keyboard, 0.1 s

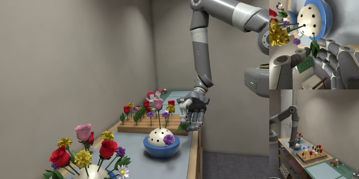R 199 302 784, -53 56 -63, 47 82 34, 23, tips 0 -22 175, 30 16 177, 0 25 178, -30 15 176. Base. Camera 426, -1 16 99, 100 9 0

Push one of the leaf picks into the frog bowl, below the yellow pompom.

> a2 f1 x15
